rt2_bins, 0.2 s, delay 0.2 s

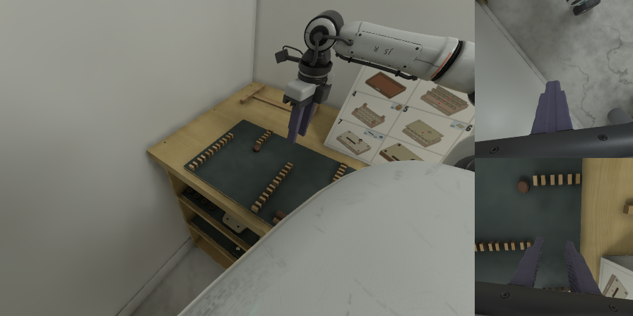R 357 -485 88, 0 0 -100, -1 -100 0, 36. L 334 369 160, 0 0 -100, -95 31 0, 0. Base. Head -42 46. Camera 130 -54 466, 52 -46 -72, -67 -74 0

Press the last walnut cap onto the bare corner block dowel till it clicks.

0 128 128 128 128 128 128 184 129 128 128 128 128 128 255 128 128 141 128 128
